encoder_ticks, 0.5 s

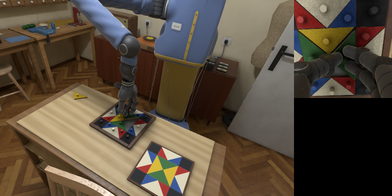R joints 103 31 -117 112 -67 3 3, 692 -122 61, 0 0 -100, -97 24 0, 1, tips 0 -12 177, 15 9 177, -15 14 179. Torso joints 687. Base. Camera 1279 177 663, -76 -25 -60, -38 92 9
3220,2396,712,3317,1285,2079,2083,1,0,-12,177,15,9,177,-15,14,179,687,0,0,2048

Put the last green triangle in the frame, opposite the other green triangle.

3215,2397,712,3316,1287,2075,2091,0,0,-9,175,15,9,177,-15,10,177,687,0,0,2048
